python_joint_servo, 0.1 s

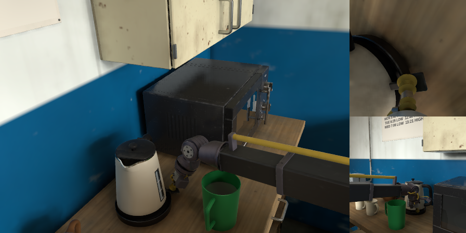R joints -79 82 143 144 11 -58 -146, 182 829 31, -8 43 -90, 64 -67 -38, 40. Torso joints 627. Camera -483 406 711, 76 45 -46, 49 -87 -5
arm.servo_j([-1.376, 1.437, 0.143, 0.144, 0.191, -1.021, -2.552])
arm.gripper.move(0.040)
torso.move(0.627)

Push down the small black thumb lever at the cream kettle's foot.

arm.servo_j([-1.371, 1.451, 0.141, 0.142, 0.200, -1.029, -2.557])
